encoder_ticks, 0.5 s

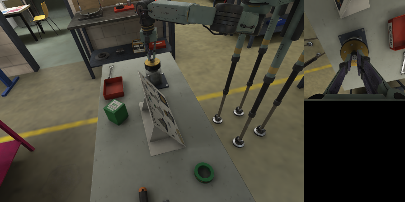R joints -32 110 88 92 70 91 -123, 736 -145 192, 0 0 -100, 89 -46 0, 14. Torso joints 618. Base. Camera 984 651 638, -18 -70 -69, -93 35 -11
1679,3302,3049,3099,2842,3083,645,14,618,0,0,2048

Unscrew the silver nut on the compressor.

1678,3349,3094,3100,2797,3039,210,24,617,0,0,2048
